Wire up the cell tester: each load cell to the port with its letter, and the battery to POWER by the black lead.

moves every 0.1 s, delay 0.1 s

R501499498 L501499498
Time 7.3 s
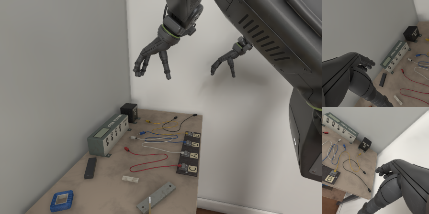C522 R575547468500600500412500548081t513490603i518589604m503590605r489590602l476588586e662535444 L495533394500600500588500452081t513510603i518411604m503410605r489410602l476412586e509477307

hold
Ri501500500r500491501l500498501
R500499499m501500500r500464495l502480506
Ri502500500m502500500r502446473l505455497
Rr502457456l506449473
Rl503468461 L500500499
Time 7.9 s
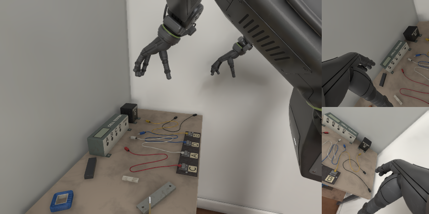C522 R575547468500600500412500548081t513490603i519589604m504590605r490553596l478565591e662535444 L495533394500600500588500452081t513510603i518411604m503410605r489410602l476412586e509477307

Rl502490471
Rl500500486
Rr500500496l501500495
R501497498r500501497l500501498 L501497498
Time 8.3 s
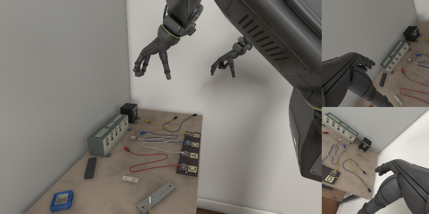C522 R575547468500600500412500548081t513489603i520589604m505590605r491533559l482532552e662535444 L495533394500600500588500452081t513510603i518411604m503410605r489410602l476412586e509477307

R501493498r500501497l500500499e500493500 L501493498e500494501
R501486498e500486500 L500486498e500487501
R500478498e500479500 L500478498e500479501
R500471498e499474501 L500471498e500475501
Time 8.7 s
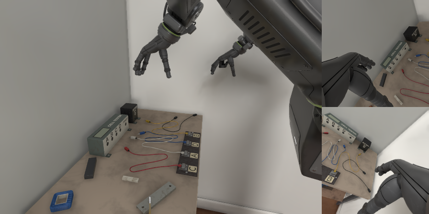C522 R575545468500600500412500548081t513489603i520589604m505590605r491534556l482533550e662532444 L495530394500600500588500452081t513510603i518411604m503410605r489410602l476412586e509473307

R500466498e497471502 L501467498e501472500
R501467499e498471502 L501468498e500472501
R501468499e499471501 L501468499e500472501
R501472499e500472500 L500471499e500473501
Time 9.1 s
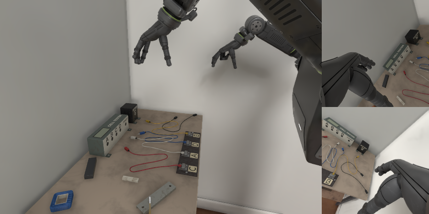C522 R575534468500600500412500548081t513489603i520589604m505590605r491534556l482533550e662523444 L495520394500600500588500452081t513510603i518411604m503410605r489410602l476412586e509464306

R500472498e500472500 L500472499e500473501
R500472498e499472500 L500472498e500473501
R500471498e499472501 L501472498e500473501
R501473498e500473500 L501473498e500474501
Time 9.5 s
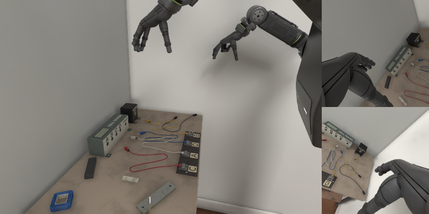C522 R575525468500600500412500548081t513489603i520589604m505590605r491534556l482533550e661514445 L495511394500600500588500452081t513510603i518411604m503410605r489410602l476412586e509455306

R501473498e500474500 L501474498e500474501
R501474498e500474500 L501474498e499474501
R500472498e499473500 L501472498e499473501
R500471498e500472500 L500472498e499472501
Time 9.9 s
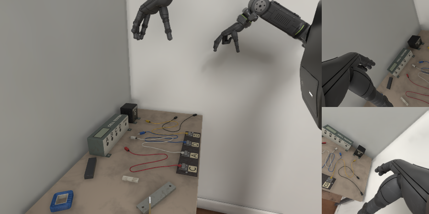C522 R575518468500600500412500548081t513489603i520589604m505590605r491534556l482533550e662507444 L495503394500600500588500452081t513510603i518411604m503410605r489410602l476412586e509449306

R500471498e500471500 L500471498e500472501
R501473499e501472500 L500474498e500473502
R501479499e502474498 L501479498e499475502
R501486499e502482499 L501486498e499483502
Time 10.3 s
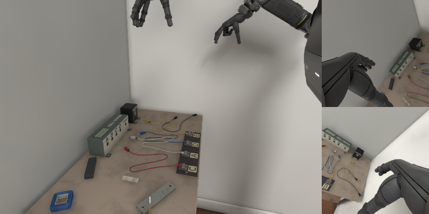C522 R575508468500600500412500548081t513489603i520589604m505590605r491534556l482533550e662496444 L495494394500600500588500452081t513510603i518411604m503410605r489410602l476412586e509438306

hold
hold
hold
hold
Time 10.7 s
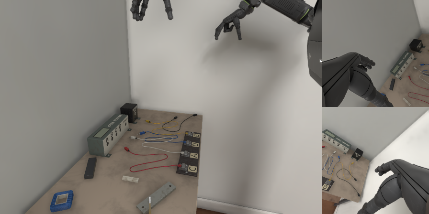C522 R575506468500600500412500548081t513489603i520589604m505590605r491534556l482533550e662494444 L495491394500600500588500452081t513510603i518411604m503410605r489410602l476412586e509435307

B502499504
B506495514
B513490528
B520486542
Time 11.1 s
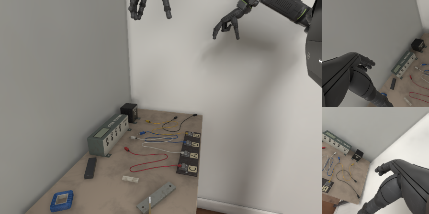C522 R569505469500600500411500545081t513489603i520589604m505590605r491534556l482533550e656494449 L492491391500600500589500455081t513510603i518411604m503410605r489410602l476412586e509435306

B526483553
B530480563
B534477570
B536476575
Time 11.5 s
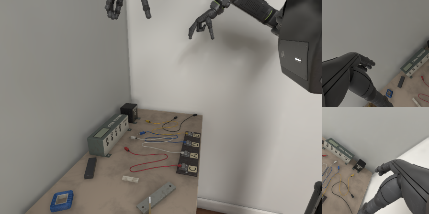C522 R537506474500600499404500528081t513489603i520589604m505590605r491534556l482533550e627494469 L475491384500600500596500472081t513510603i518411604m503410605r489410602l476412586e507435302

L501499497 B537476576
B536477575
B534478571
B531480565
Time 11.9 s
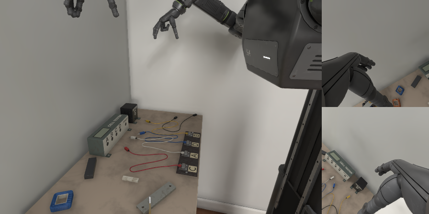C522 R497506471501600500400501506081t513489603i520589604m505590605r491534556l482533550e586494486 L456491370500600500600500494081t513510603i518411604m503410605r489410602l476412586e506435296

B527482555
B521486544
B514490531
B507494517
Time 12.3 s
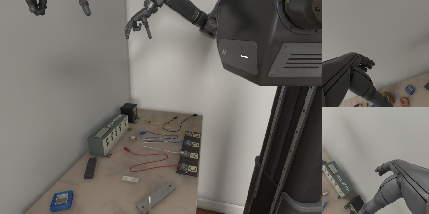C522 R473506465501600500400501493081t513489603i520589604m505590605r491534556l482533550e560494492 L446492359500600500600500507081t513510603i518411604m503410605r489410602l476412586e506435293

hold
hold
hold
hold
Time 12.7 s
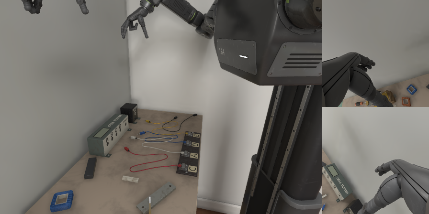C522 R473505464500600500400500492081t513489603i520589604m505590605r491534556l482533550e558494492 L448491358500600500600500508081t513510603i518411604m503410605r489410602l476412586e506435293

hold
R499500499
hold
hold
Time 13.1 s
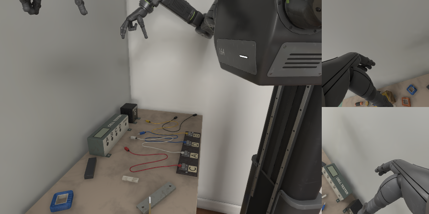C522 R472506464501600500400501492081t513489603i520589604m505590605r491534556l482533550e558494492 L446491358500600500600500508081t513510603i518411604m503410605r489410602l476412586e506435293

hold
hold
hold
hold
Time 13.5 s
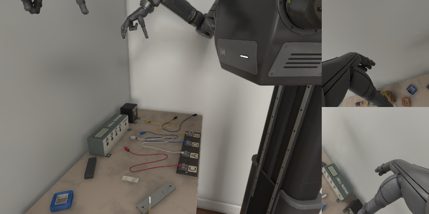C522 R472506464500600500400500492081t513489603i520589604m505590605r491534556l482533550e558494492 L447491358500600500600500508081t513510603i518411604m503410605r489410602l476412586e506435293

R501513493503494504500t500505501i500492501m500494500e507510499
R503528487507488507500t500511501i500486501m500489500e513519497
R504539481509483510500t500512501i500487501m500488500e518528495
R504543479510481511500t500512500i500489500m500488500e518531493
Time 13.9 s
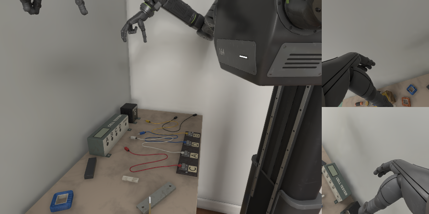C522 R472513462494600505402496482066t513499605i520576606m505580605r491534556l482533550e561498492 L447491358500600500600500508081t513510603i518411604m503410605r489410602l476412586e506435293

R503545478510480512500t500512500i500489500m500488500e519531491
R503545479510480512500t500512500i500490500m500488500e519533489
R503545479510480512500t500512500i500489500m500488500e519536486
R503545479510480512500t500511500i500495500m500489500e519534485
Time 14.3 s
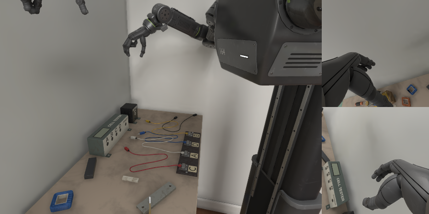C522 R472528456480597514409487460039t513513605i520563606m505565605r491534556l482533550e567509488 L447491358500600500600500508081t513510603i518411604m503410605r489410602l476412586e506435293

R503545479510480512500t500505500i500494500m500495500e519526487
R503545479510480512500t500503500m500496500e518517489
R504545480510480512500t500502499i500497499m500498499e517514490
R504545481510480512500t501510497i499494498m500493498r500500498l501500498e515518487
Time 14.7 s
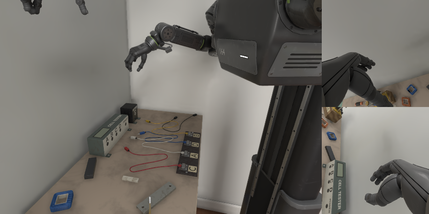C522 R472542449463591519423482439026t513519604i520558605m505558605r491534556l482533550e573516484 L447491358500600500600500508081t513510603i518411604m503410605r489410602l476412586e506435293

R504545481510481512500t500501500i500499500m500499500r501500500l501500500e512516488
R503545481510481512500t500506499i500497499m500497499r500500499l500500499e507509493
R503545481510480512500t499497501i501503501m500503501r500500501l500500501e501500500
R503545482510480511500
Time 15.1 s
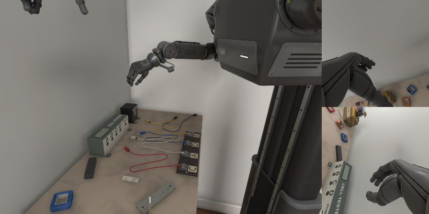C522 R472557443447583519441481421018t513525603i520555604m505555604r492534555l482533550e576520481 L447491358500600500600500508081t513510603i518411604m503410605r489410602l476412586e506435293

R503544482510480511500
R503543483510480511500i500501500
R503542483509480511500
R503541483509479511500
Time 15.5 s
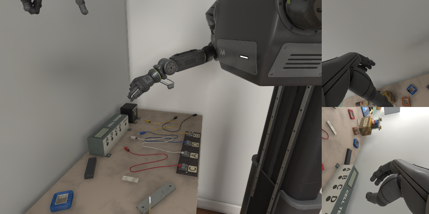C522 R472571438434573515462485409024t512522604i520558605m505558605r492534556l482533550e571518484 L447491358500600500600500508081t513510603i518411604m503410605r489410602l476412586e506436293

R503540484510479510500
R503538485510479510500
R503536487510479509500
R503533488510479509500
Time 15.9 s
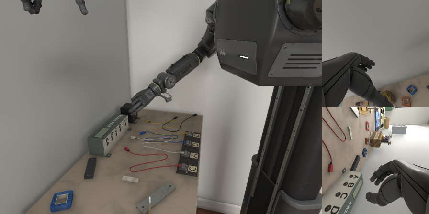C522 R471584432423564506486492401024t512522604i520558605m505558605r492534556l482533550e558515487 L447491358500600500600500508081t513510603i518411604m503410605r489410602l476412586e506436293

R503530490510479508500
R503528491511479507500
R503525492511478506500
R503522492512478505500
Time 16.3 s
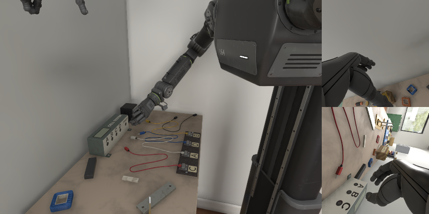C522 R471592429418557496507502400024t512522604i520558605m505558605r492534556l482533550e549515488 L447491358500600500600500508081t513510603i518411604m503410605r489410602l476412586e506435293

R503518493512478504500
R503514494512478504500
R502511495512478503500
R501509496513478502500
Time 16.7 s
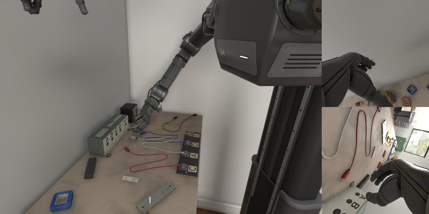C522 R471599427418554481533518407024t512522604i520558605m505558605r492534556l482533550e537514487 L447491358500600500600500508081t513510603i518411604m503410605r489410602l476412586e506435293

R501507497513479502500
R501506498514479502500
R501504499514479502500
R500503499514479501500
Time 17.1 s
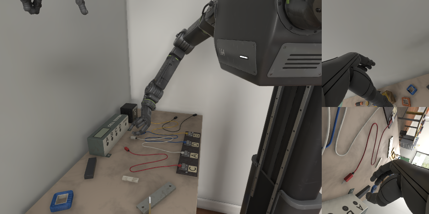C522 R472601425423556470553532422024t512522604i520558605m505558605r492534556l482533550e529511486 L447491358500600500600500508081t513510603i518411604m503410605r489410602l476412586e506435293

R500503499514479501500
R500502499514479501500
R500502499515479502500
R499502499515479502500
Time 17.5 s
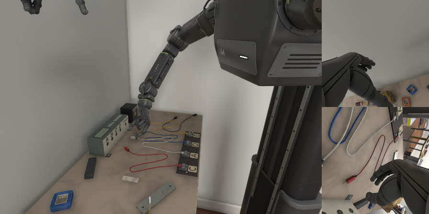C522 R472602425430560461569543442024t512522604i520558605m505558605r492534556l482533550e522507484 L447491358500600500600500508081t513510603i518411604m503410605r489410602l476412586e506435293

R499502499515479501500
R499502499515479501500
R499501499515480501500
R499502498515480502500e479494488
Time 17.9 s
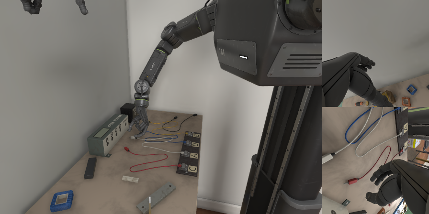C522 R471603425439566456579552467024t512522604i520558605m505558605r492534556l482533550e514504481 L447491358500600500600500508081t513510603i518411604m503410605r489410602l476412586e506435293

R499502497515480502500
R500502497515480502500e485501489
R500502497515480502500
R499502497515479502500e487504489
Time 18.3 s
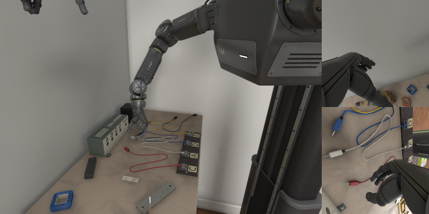C522 R471604424448572455583556495024t512522604i520558605m505558605r492534556l482533550e509503478 L447491358500600500600500508081t513510603i518411604m503410605r489410602l476412586e506435293

R499503497515479502500
R499503497515479502500e486505487
R499503497515480502500
R499503496514480502500
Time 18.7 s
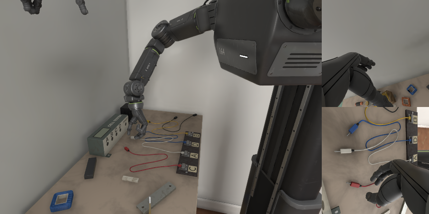C522 R471606424457579456579556524024t512522604i520558605m505558605r492534556l482533550e504504474 L447491358500600500600500508081t513510603i518411604m503410605r489410602l476412586e506435293

R499503496514480502500
R500504496514480502500e487508485
R500504496515480502500
R500505496515480502500
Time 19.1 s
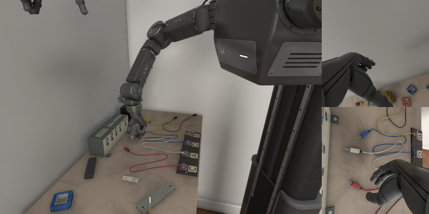C522 R471608423465585460570552549024t512522604i520558605m505558605r492534556l482533550e500505469 L447491358500600500600500508081t513510603i518411604m503410605r489410602l476412586e506435293

R499504496514480503500
R500505496514479503500e487507482
R500505495514479502500e490511483
R501505495514480502500
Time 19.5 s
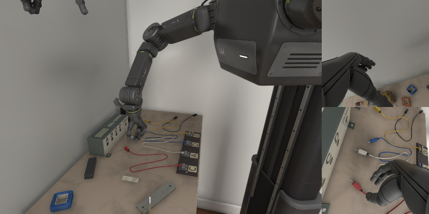C522 R470610422472590466554544572024t512522604i520558605m505558605r492534556l482533550e496507464 L447491358500600500600500508081t513510603i518411604m503410605r489410602l476412586e506435293

R500504496510486502500
hold
hold
hold
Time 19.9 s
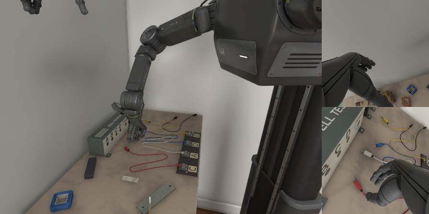C522 R470611421475592471544538581024t512522604i520558605m505558605r492534556l482533550e494509461 L447491358500600500600500508081t513510603i518411604m503410605r489410602l476412586e506435293

hold
hold
R502499500
R502498499
hold
R502499499
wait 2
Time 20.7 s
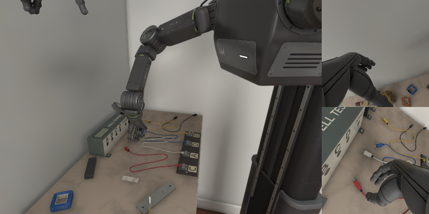C522 R471611421474592471544538581024t512522604i520558605m505558605r492534556l482533550e494509461 L447491358500600500600500508081t513510603i518411604m503410605r489410602l476412586e506435293

R497503498507500497500
R493506496513501494500
R489509494517501491500
R488511494519501490500
R490513494519501490500e483517449
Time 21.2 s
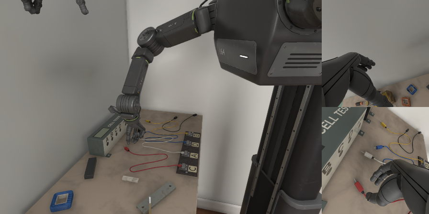C522 R468613421481597483547524585024t512522604i520558605m505558605r492534556l482533550e489513450 L447491358500600500600500508081t513510603i518411604m503410605r489410602l476412586e506435293

R493514494518501490500t500501500i500498500m500498500e485516446
R496514496514501493500t501503500l500500499
R498514497509501496500t500501500l500501500
R500511498505500498500t500504500i500495500m500495500l500501500
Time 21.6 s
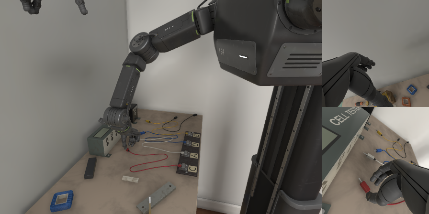C522 R466618420492600502550503587021t513523604i520556605m505556605r492534556l482533550e485518436 L447491358500600500600500508081t513510603i518411604m503410605r489410602l476412586e506435293

R501508500l501500500
R501503500501500500500i500495500m500495500
R501501500t500503500i500495500m500495500
Rt500503500i500495500m500495500
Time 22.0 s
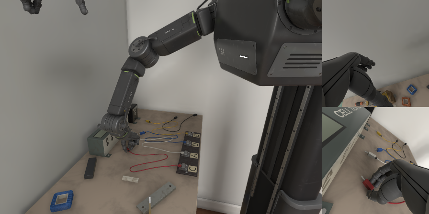C522 R466621420493600505550499587013t513526604i520551605m505551605r492534556l483533550e485520434 L447491358500600500600500508081t513510603i518411604m503410605r489410602l476412586e506435293

Rt500498500i499500500m500495500
Rm500495500
Ri500501499m500495500
Rt501505499i500496499m500499499
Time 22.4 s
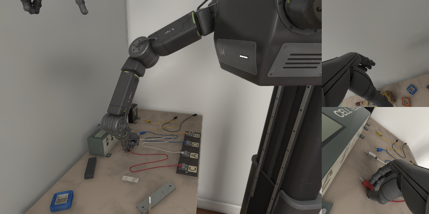C522 R466621420493600505550499587011t512524604i519550606m505545605r492534556l483533550e485520434 L447491358500600500600500508081t513510603i518411604m503410605r489410602l476412586e506435293

Rt501510498i500494499m500498498r500500498l500500498
Rt501514496i499492498m500497497
Rt500508498i499496499m500498498r500500497l500500498
R501495501499499501500i499496499l500500498
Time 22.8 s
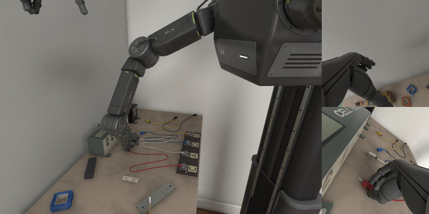C522 R466621420493600505550500587006t513528604i520548605m506545604r492534554l482533548e485520434 L447491358500600500600500508081t513510603i518411604m503410605r489410602l476412586e506435293

R502488502498498502500t501508498r500500498
R503482506494496503500r500500498l501500498
R504481511490493506500i499495498m499496499r500500498
R506483516486490507500t501509498i499494498r500500498l500500498
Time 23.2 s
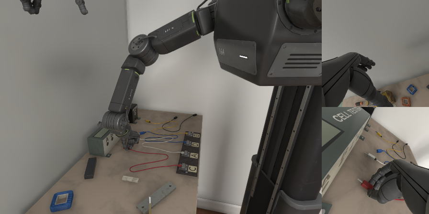C522 R466617421490600501547504588006t512528604i520548606m506545604r492534551l483533546e485515440 L447491358500600500600500508081t513510603i518411604m503410605r489410602l476412586e506435293

R507486519483489508500t501511497m499495498r500500498l500500498
R508488521481488508500i499493498r500500498e522482555
R508491522481488507500m500495498r500501498l500501499e530488557
R506493523481488507500e536493555
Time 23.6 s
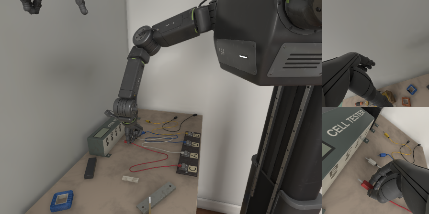C522 R468613426482597481535524591005t512528604i520548606m505545605r492533549l482533544e491508457 L447491358500600500600500508081t513510603i518411604m503410605r489410602l476412586e506435293

R501495523481488506500e538496549
R494496521481488506500e536496541
R488498516483489505500e529500529
R487499511486491504500t502512496m500494497r499501499l500501499e518499517
